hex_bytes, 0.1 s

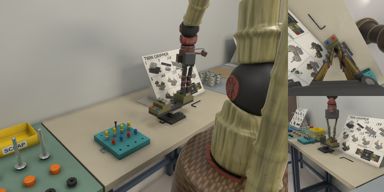R 199 365 1001, 0 100 0, 15 0 -99, 16. Camera 504, 0 38 93, 100 -1 0

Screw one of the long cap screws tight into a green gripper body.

7FA7EE7FF80A7FD565E08
